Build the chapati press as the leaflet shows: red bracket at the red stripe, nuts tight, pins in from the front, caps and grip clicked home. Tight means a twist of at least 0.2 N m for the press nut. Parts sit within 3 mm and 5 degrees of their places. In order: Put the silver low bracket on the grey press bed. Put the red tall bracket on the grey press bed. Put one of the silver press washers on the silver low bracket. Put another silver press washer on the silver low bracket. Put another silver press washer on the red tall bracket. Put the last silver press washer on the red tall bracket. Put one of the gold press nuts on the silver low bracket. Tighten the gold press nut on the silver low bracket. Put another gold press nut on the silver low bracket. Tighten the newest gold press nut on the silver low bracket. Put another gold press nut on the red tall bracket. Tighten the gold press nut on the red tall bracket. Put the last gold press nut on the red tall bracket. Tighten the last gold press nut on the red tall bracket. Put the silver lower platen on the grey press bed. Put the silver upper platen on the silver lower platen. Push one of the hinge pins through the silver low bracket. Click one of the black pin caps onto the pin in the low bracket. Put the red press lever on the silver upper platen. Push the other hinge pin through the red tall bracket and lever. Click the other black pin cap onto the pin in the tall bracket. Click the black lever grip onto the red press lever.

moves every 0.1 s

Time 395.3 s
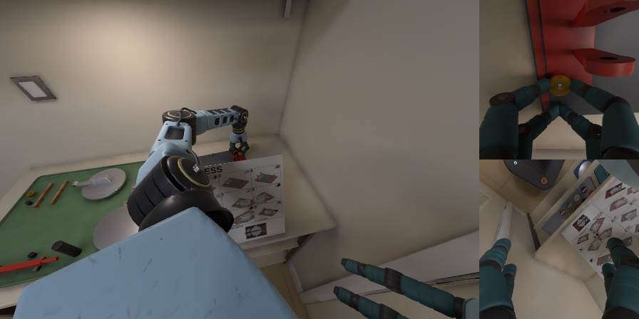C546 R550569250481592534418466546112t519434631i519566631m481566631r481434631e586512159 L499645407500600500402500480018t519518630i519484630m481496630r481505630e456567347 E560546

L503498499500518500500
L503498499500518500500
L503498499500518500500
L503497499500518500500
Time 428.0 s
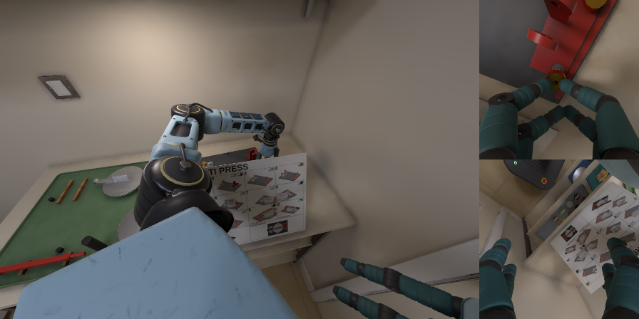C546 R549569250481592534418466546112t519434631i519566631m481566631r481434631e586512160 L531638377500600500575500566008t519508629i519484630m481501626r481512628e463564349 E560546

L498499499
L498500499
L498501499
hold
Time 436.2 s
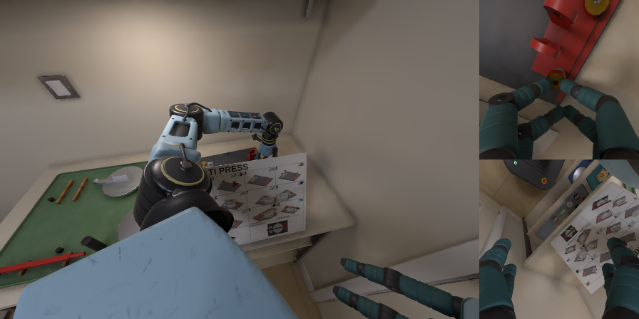C546 R549569250481592534418466546112t519434631i519566631m481566631r481434631e586512160 L530638378500600499575500566008t519508629i519484630m481501626r481512628e462564349 E560546

hold
L501499500
L500501499
L500501499
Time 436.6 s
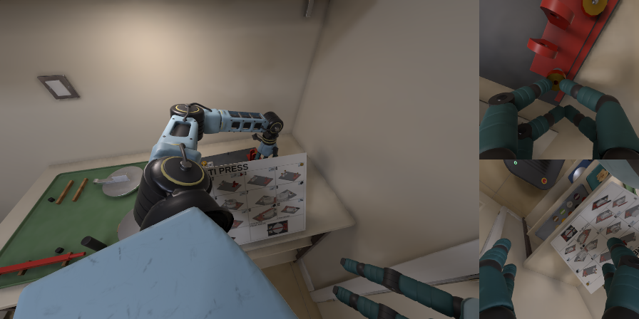C546 R549569250481592534418466546112t519434631i519566631m481566631r481434631e586512159 L530638378500600499575500566008t519508629i519484630m481501626r481512628e462564349 E560546

L500502498
hold
L498501498
L498501499
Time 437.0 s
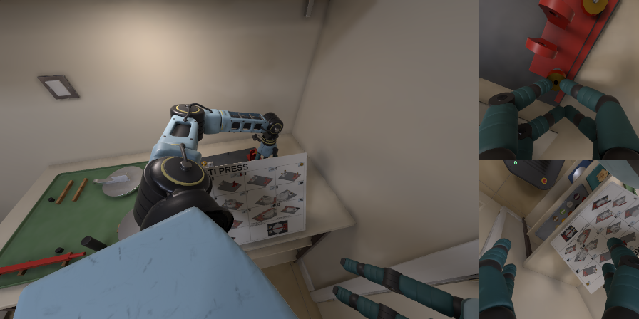C546 R549569250481592534418466546112t519434631i519566631m481566631r481434631e585512159 L530639378500600499575500566008t519508629i519484630m481501626r481512628e462564349 E560546

hold
L499500499
L499501499500500499500
hold
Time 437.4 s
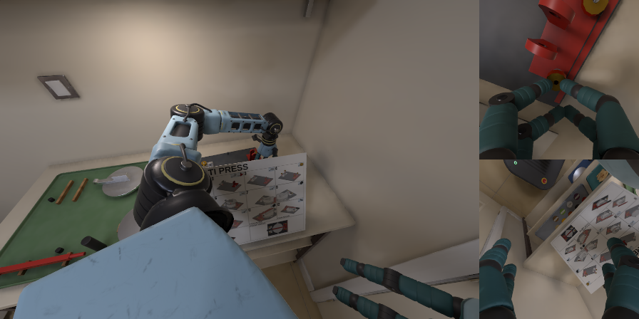C546 R549569250481592534418466546112t519434631i519566631m481566631r481434631e585512159 L530639378501600499575500566008t519508629i519484630m481501626r481512628e462564349 E560546

L499501499499501498500
L499501499
L500501499
L500501498499500499500
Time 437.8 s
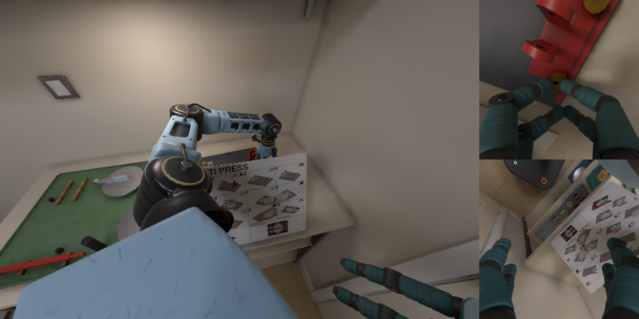C546 R549569250481592534418466546112t519434631i519566631m481566631r481434631e586512159 L530640378502600498576499565008t519508629i519484630m481501626r481512628e461564349 E560546

L500501498
L500501498499500499500
L500502499
hold
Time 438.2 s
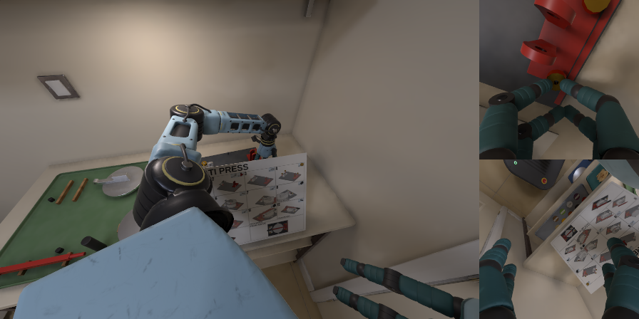C546 R549569250481592534418466546112t519434631i519566631m481566631r481434631e586512159 L530641378503600497576499565008t519508629i519484630m481501626r481512628e462564349 E560546

L500501498
L500501498
L500501499
L500502499499500500500
hold
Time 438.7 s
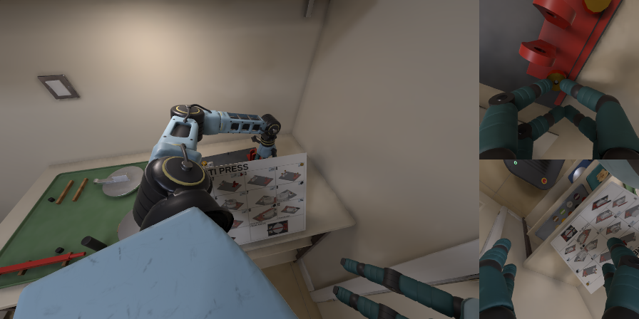C546 R549569250481592534418466546112t519434631i519566631m481566631r481434631e586512159 L530641379503600497576500565008t519508629i519484630m481501626r481512628e462565349 E560546

L500501498
L500502498
L500502498499499500500
L500503499
L500502499
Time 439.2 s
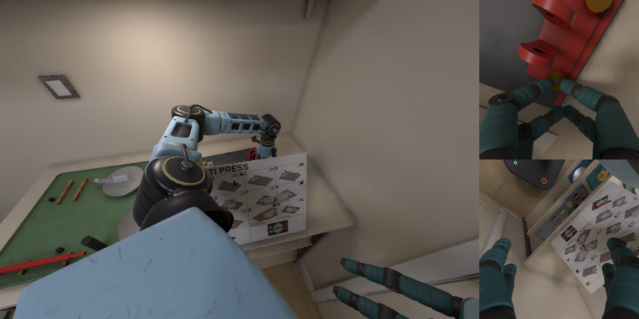C546 R550570250481592534418466546112t519434631i519566631m481566631r481434631e586512160 L530641379503600496575500566008t519508629i519484630m481501626r481512628e463565349 E560546

L500501499500500501500
hold
L500499499500500500500
hold
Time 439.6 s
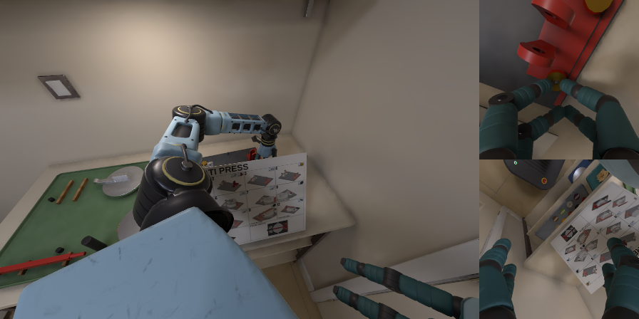C546 R550569250481592534418466546112t519434631i519566631m481566631r481434631e586512160 L530641379502600496575501566008t519508629i519484630m481501626r481512628e463565349 E560546

hold
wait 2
L500496499
L500493499
L500492499
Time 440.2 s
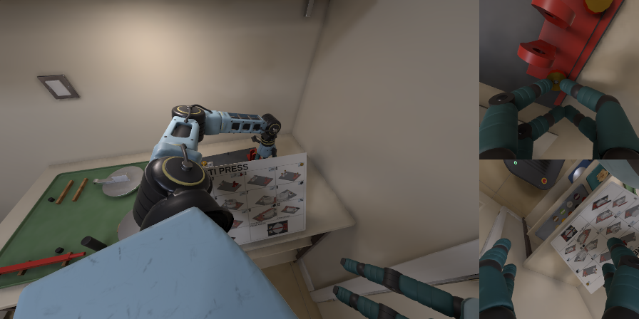C546 R549569250481592534418466546112t519434631i519566631m481566631r481434631e586512159 L530641379502600496575501566008t519508629i519484630m481501626r481512628e462565349 E560546

hold
Lt500493497i500513495m500512494r500487495
hold
Lt500503504i500497504m500495505r500502503
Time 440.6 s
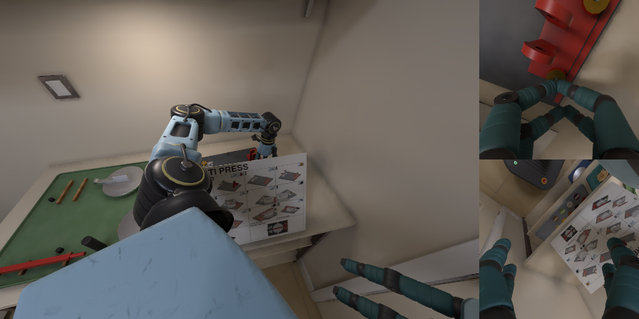C546 R549569250481592534418466546112t519434631i519566631m481566631r481434631e586512160 L530639379503600496575501566000t519503627i519492628m481501627r481512628e462564349 E560546

Lt500502504i500498504r500501503
Lt500501503i500499503
Lt500513501i500492501m500483502r500505501
Lt500519500i500486500m500478501r500511501
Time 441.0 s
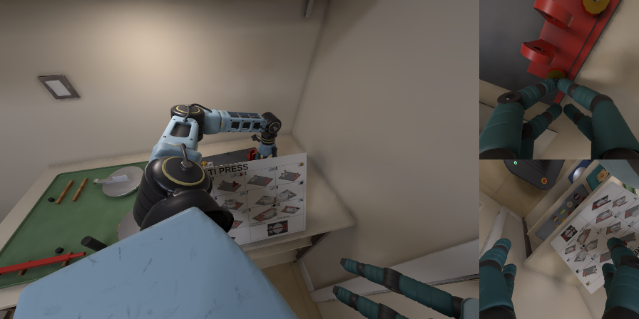C546 R549569250481592534418466546112t519434631i519566631m481566631r481434631e586512159 L530640379502600496575501566002t519507631i519489631m481495631r481514631e462564349 E560546

Lm500481500r500510500
hold
hold
hold
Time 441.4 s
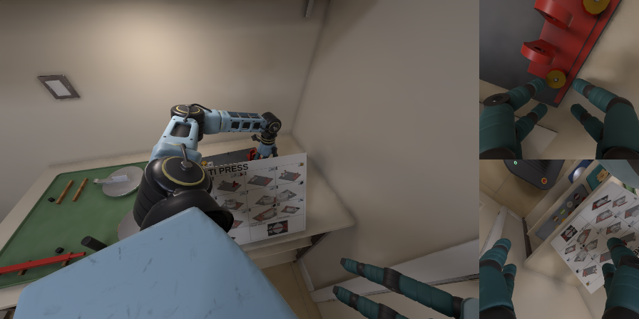C546 R549569250481592534418466546112t519434631i519566631m481566631r481434631e586512159 L530640379502600496575501566032t519524631i519476631m481476631r481524631e462564349 E560546

hold
hold
L499502497502500501500
L498505496503500501500
L497507496503500502500
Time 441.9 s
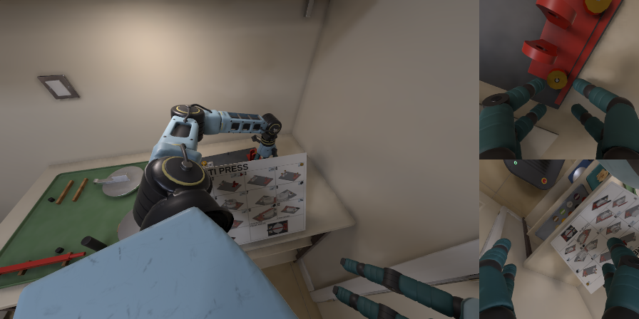C546 R549569250481592534418466546112t519434631i519566631m481566631r481434631e586512159 L530641378502600498575500566033t519524631i519476631m481476631r481524631e462564349 E560546

L497508496503500502500
L498508497
L499509498
hold
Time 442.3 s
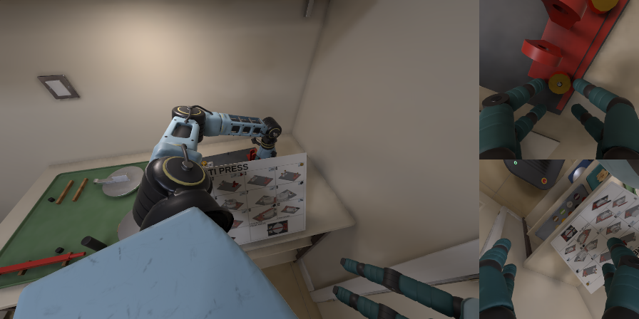C546 R549569250481592534418466546112t519434631i519566631m481566631r481434631e586512160 L529644378500600500575500566033t519524631i519476631m481476631r481524631e462565349 E560546

hold
hold
hold
L516500497
L528500497
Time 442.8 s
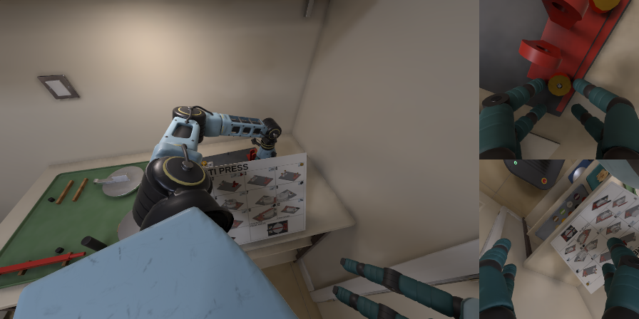C546 R549569250481592534418466546112t519434631i519566631m481566631r481434631e586512160 L530644378500600500575500566033t519524631i519476631m481476631r481524631e463566349 E560546

L518500502
L496500510
L482499522501500499500
L478499528i500505499
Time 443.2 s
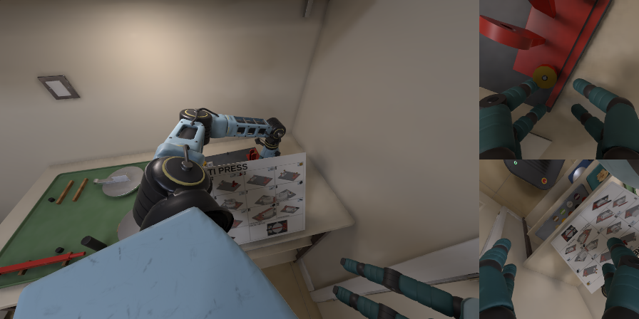C546 R549570250481592534418466546112t519434631i519566631m481566631r481434631e585512160 L532645380500600500575501566041t519524631i519468632m481476631r481524631e466567349 E560546

L470499512i500510498
L465500487i500513498
L480500472i500506499
L502498470i500501500
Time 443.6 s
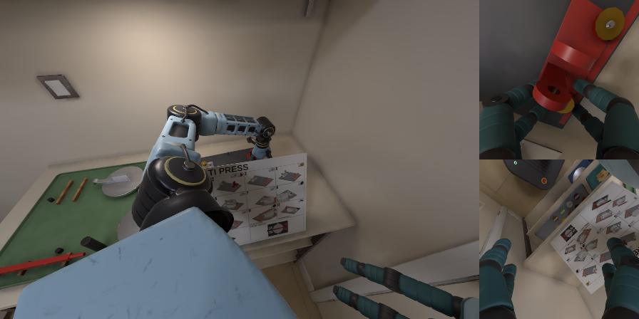C546 R549569250481592534418466546112t519434631i519566631m481566631r481434631e586512159 L524645380501600500575499566031t519524631i519477631m481476631r481524631e458564347 E560546

L516498468i500498500
L521499467
L528500485t499492499
L533499511t499490498
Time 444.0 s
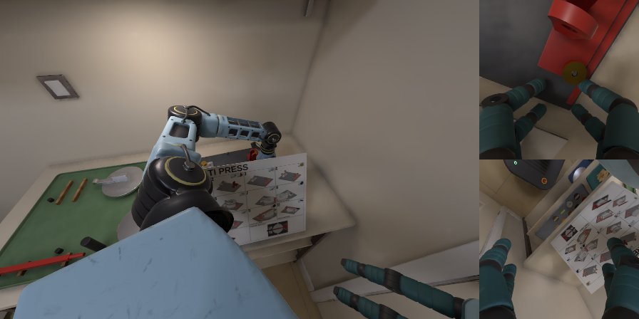C546 R549570250481592534418466546112t519434631i519566631m481566631r481434631e585512159 L530645371500600501575499566035t519527632i519476631m481476631r481524631e460565348 E560546

L518499526t500496499
L496500527t500500499
L483500529t500501500
L478499529i500501500
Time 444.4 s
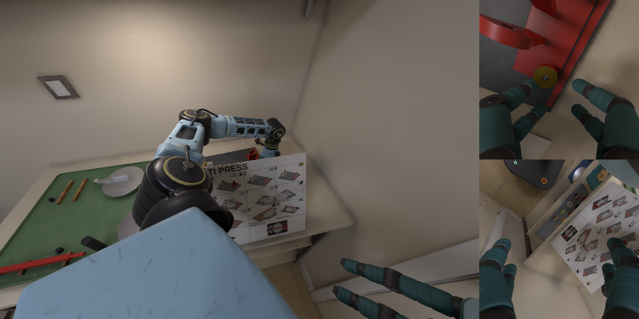C546 R549570250481592534418466546112t519434631i519566631m481566631r481434631e585512160 L532645380500600499575500566039t519523630i519468632m481476631r481524631e466568349 E560546

L470499512t500501501i500509500
L465500486i500512499
L480500472i500506499
L502498470i500501500
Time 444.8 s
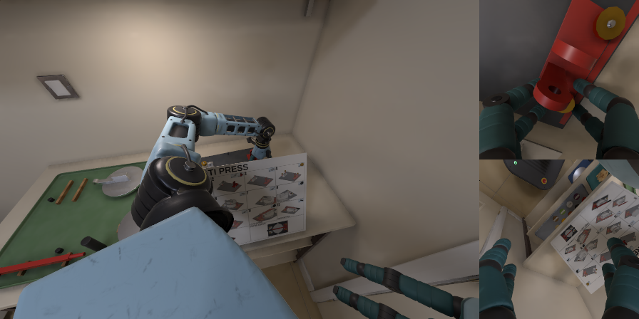C546 R549569250481592534418466546112t519434631i519566631m481566631r481434631e586512159 L524645380501600500575499566032t519524631i519477631m481476631r481524631e458564347 E560546

L516498469i500499500
L522499467
L529500485t499492498
L533499510t499490498e535512503
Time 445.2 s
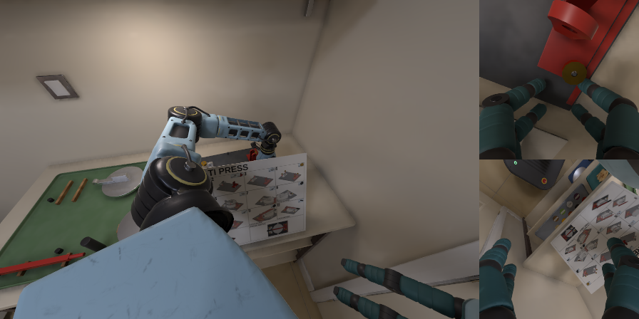C546 R549570250481592534418466546112t519434631i519566631m481566631r481434631e585512159 L530645371500600501575499566035t519527632i519476631m481476631r481524631e460566348 E560546

L518498526t500496499
L496499527t500499500
L483500529t500501500
L478499530
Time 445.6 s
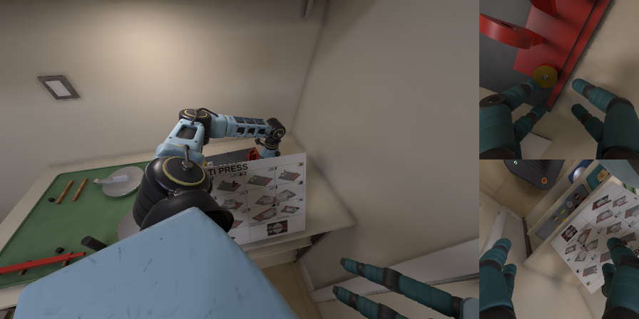C546 R549570250481592534418466546112t519434631i519566631m481566631r481434631e585512160 L533645380500600500575500566039t519523631i519468632m481476631r481524631e466567349 E560546

L470500512i500509499
L465500487i500512498
L480500471i500506499
L502498470i500501500
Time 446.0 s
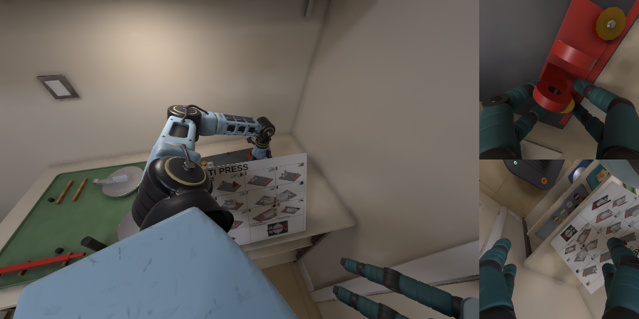C546 R549570250481592534418466546112t519434631i519566631m481566631r481434631e586512159 L524645380501600500575499566031t519524631i519477631m481476631r481525631e458564347 E560546

L516498468
L522499467
L529500484
L533499510t499490499
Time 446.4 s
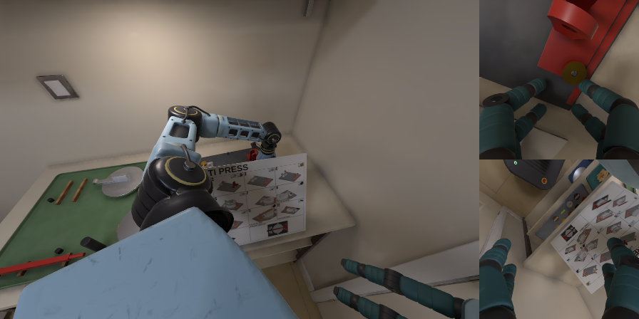C546 R549570250481592534418466546112t519434631i519566631m481566631r481434631e585512159 L530645371500600501575499566035t519527631i519476631m481476631r481525631e460565348 E560546

L518499526t500496500
L496500528t500499500
L483500529t500501500
L478499530
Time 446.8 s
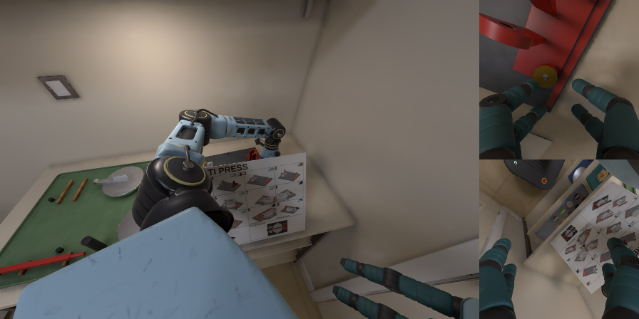C546 R549570250481592534418466546112t519434631i519566631m481566631r481434631e585512160 L533645380500600499575500566039t519523631i519468632m481476631r481524631e466568349 E560546

L470499512i500508499
L465500487i500512498
L480500471i500506499
L502498470i500501499
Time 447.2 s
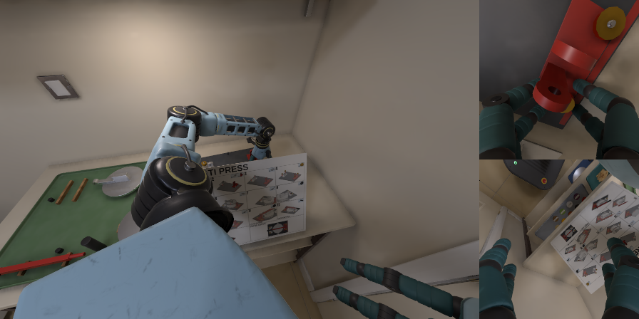C546 R549570250481592534418466546112t519434631i519566631m481566631r481434631e586512159 L524645380501600500575499566031t518524631i519477631m481476631r481525631e458564347 E560546

L516498468i500499500
L522499467
L529500485t499492499
L533499510t499490499
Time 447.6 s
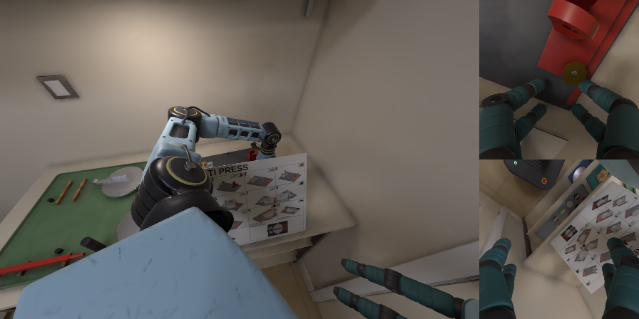C546 R549570250481592534418466546112t519434631i519566631m481566631r481434631e585512159 L530645371500600500575499566035t519527631i519476631m481476631r481525631e460566348 E560546

L518498526t500496500
L496500527t500499500
L483500529t500501500
L479499530
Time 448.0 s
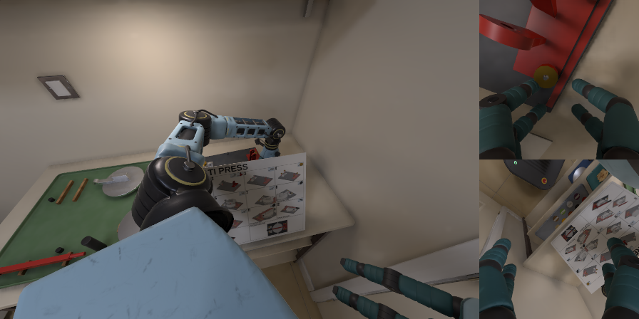C546 R549570250481592534418466546112t519434631i519566631m481566631r481434631e585512160 L532645380500600499575500566039t518523631i519468632m481476631r481525631e466568349 E560546

L471499513t500501500i500508499
L466500487i500511499
L480500471i500506499
L501498469i500502500
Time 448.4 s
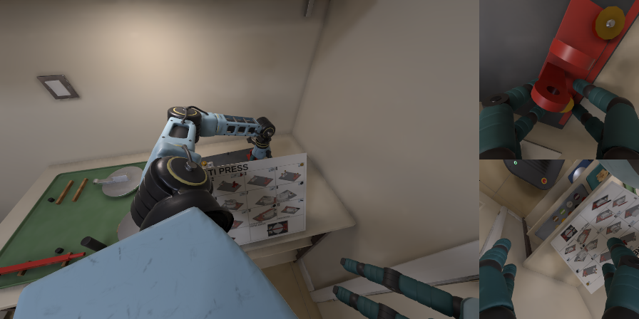C546 R549570250481592534418466546112t519434631i519566631m481566631r481434631e586512159 L524645380501600500575499566032t518524631i519476631m481476631r481525631e458565347 E560546

L516498468i500499500
L521499467i500499500
L529500485t499492499e522507503
L533499510t499490498e535512503
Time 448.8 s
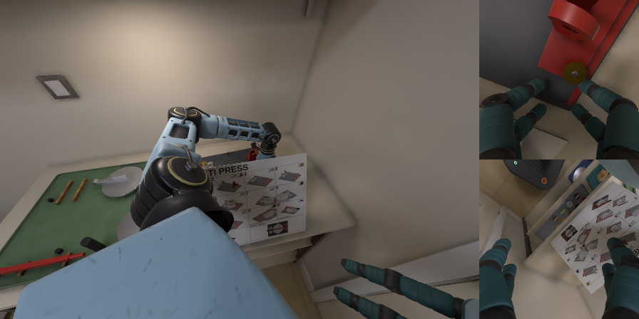C546 R549570250481592534418466546112t519434631i519566631m481566631r481434631e585512159 L530645371500600500575500566035t519527632i519476631m481476631r481525631e460566348 E560546

L519498526t500496499
L497499527t500499500
L483500529t500501501
L478499530
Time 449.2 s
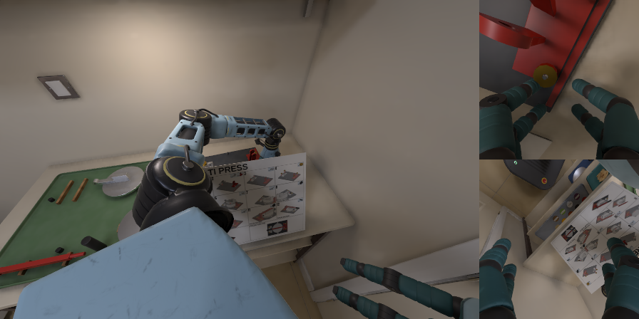C546 R549570250481592534418466546112t519434631i519566631m481566631r481434631e585512160 L533645380500600499575500566039t519523631i519468632m481476631r481525631e466568349 E560546

L470499513t500501500i500508499
L465500487i500512499
L480500471i500506499
L502498469i500502500
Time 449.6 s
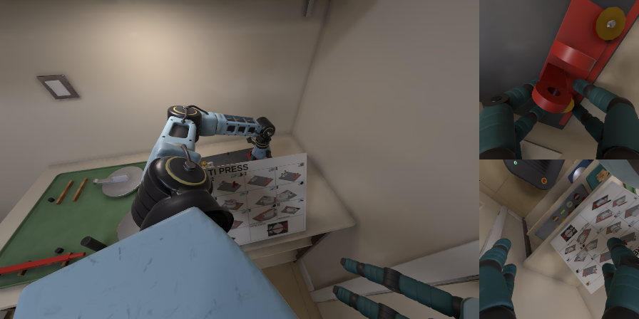C546 R549570250481592534418466546112t519434631i519566631m481566631r481434631e586512159 L524645380501600500575499566032t518524631i519476631m481476631r481525631e458564347 E560546

L516498468i500499500
L519499464i500499500
L512500468t499492499
Lt499489499
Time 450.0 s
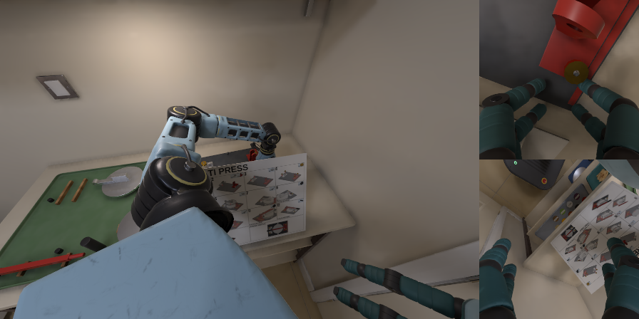C546 R549570250481592534418466546112t519434631i519566631m481566631r481434631e585512159 L528645370500600501575499566035t519527632i519476631m481476631r481525631e459565347 E560546

Lt500495499
Lt500499500
Lt500502500
hold
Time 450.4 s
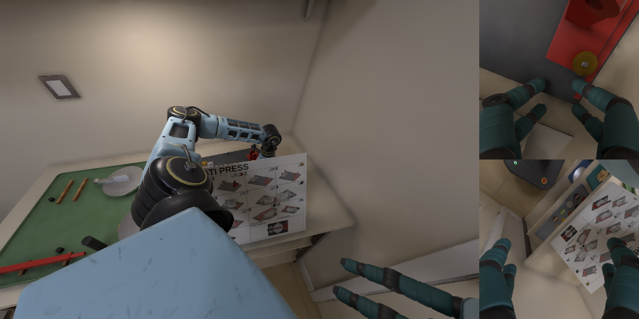C546 R550569250481592534418466546112t519434631i519566631m481566631r481434631e586512160 L529645369500600500575499566031t519523631i519476631m481476631r481525631e459565348 E560546

hold
hold
L499498498
hold
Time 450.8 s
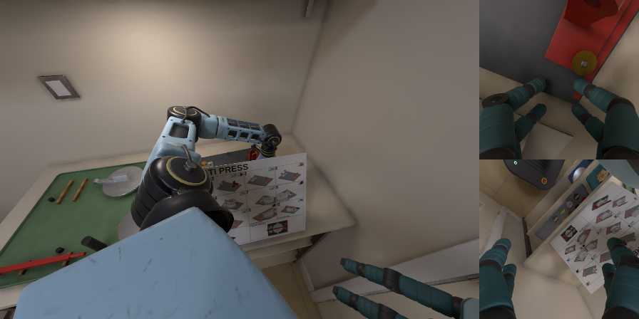C546 R549570250481592534418466546112t519434631i519566631m481566631r481434631e586512160 L529645369500600500575500566033t519524631i519476631m481476631r481525631e459565348 E560546

hold
hold
hold
L517499515
L530499530
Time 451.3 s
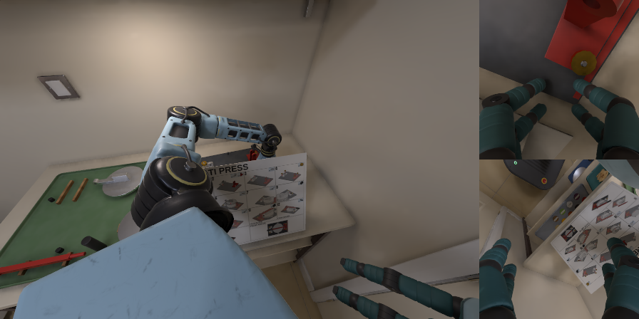C546 R549570250481592534418466546112t519434631i519566631m481566631r481434631e586512160 L530645370500600500575500566033t519524631i519476631m481476631r481525631e460566348 E560546

L520499534
L498500528500500501500
L482499527
L477498529
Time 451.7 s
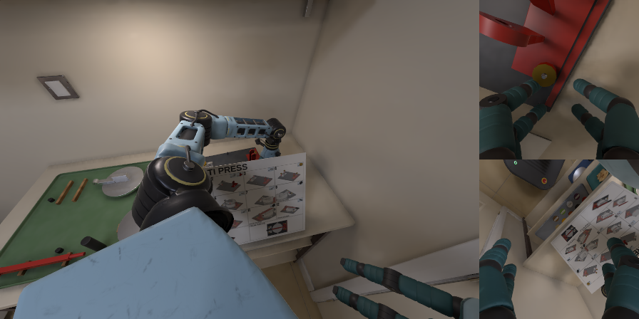C546 R549570250481592534418466546112t519434631i519566631m481566631r481434631e585512160 L533645380499600499575501566040t518525631i519468632m481476631r481525631e466569349 E560546

L469499514i500508499
L467500489i500511498
L482501473i500506499
L503499470i500501500
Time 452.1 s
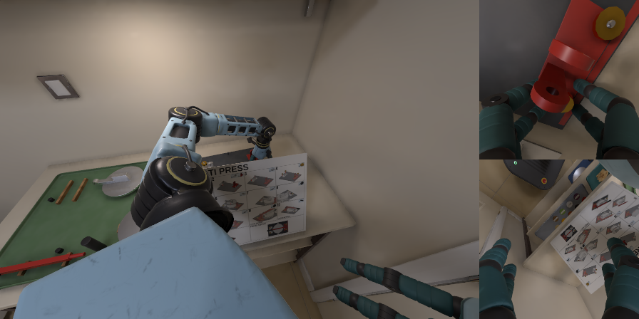C546 R549570250481592534418466546112t519434631i519566631m481566631r481434631e586512159 L524645380500600500575500566032t518525631i519476631m481476631r481525631e459565347 E560546

L516498468
L521499467
L528500485t499493499
L532499510t499491499
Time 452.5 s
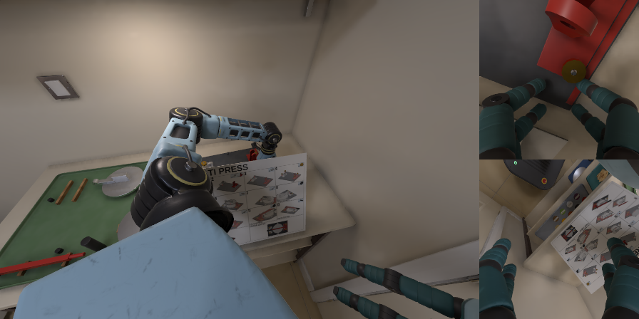C546 R549570250481592534418466546112t519434631i519566631m481566631r481434631e585512159 L530645371499600500575500566034t519526631i519476631m481476631r481525631e461567348 E560546

L517498525t500497500
L496499527
L482500528t500501500
L478499530t500501500
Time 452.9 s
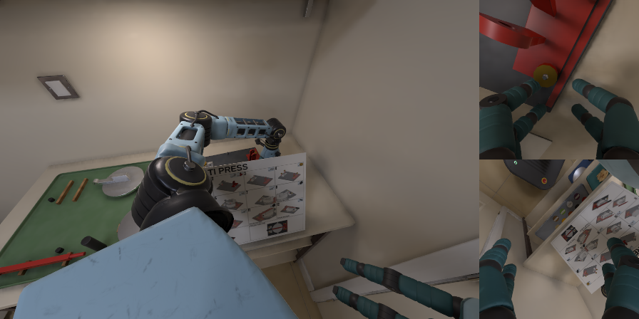C546 R549570250481592534418466546112t519434631i519566631m481566631r481434631e585512160 L533645380499600499575501566039t518523631i519468632m481476631r481525631e466569349 E560546

L471500513i500508499
L467500488i500511498
L481500473i500506499
L502498470i500502500
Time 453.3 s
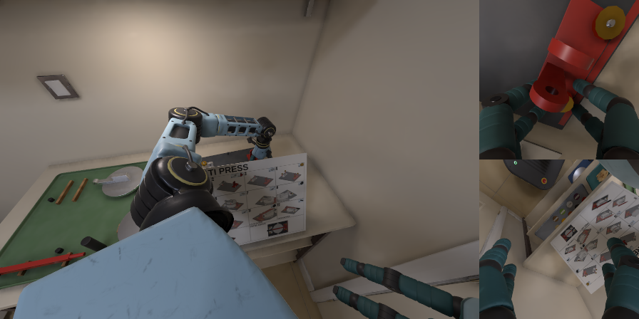C546 R549570250481592534418466546112t519434631i519566631m481566631r481434631e586512159 L524645380500600500575500566032t518524631i519476631m481476631r481525631e459565347 E560546

L516498468
L521499467i500499500
L528500485t499493499e522506503
L532499510t500491498e535511503
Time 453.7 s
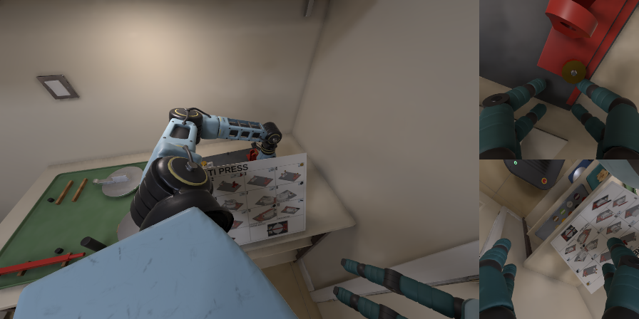C546 R549570250481592534418466546112t519434631i519566631m481566631r481434631e585512159 L530645371499600500575500566034t518526632i519476631m481476631r481525631e461567348 E560546

L518498525t500497499
L496499526
L483500528t500501500
L478499530
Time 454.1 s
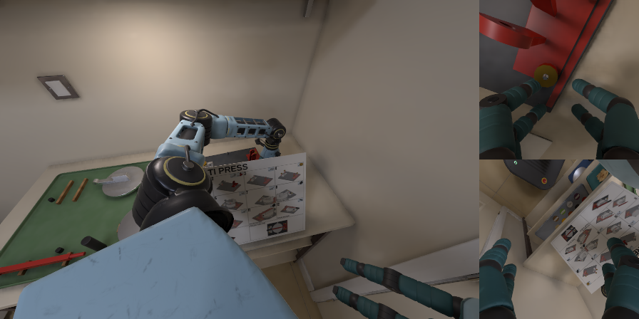C546 R549570250481592534418466546112t519434631i519566631m481566631r481434631e585512160 L533645380499600499575501566039t519523631i519469632m481476631r481525631e466568349 E560546

L471499513i500508499
L467500488i500512499
L481500473i500506499
L502499470i500501500
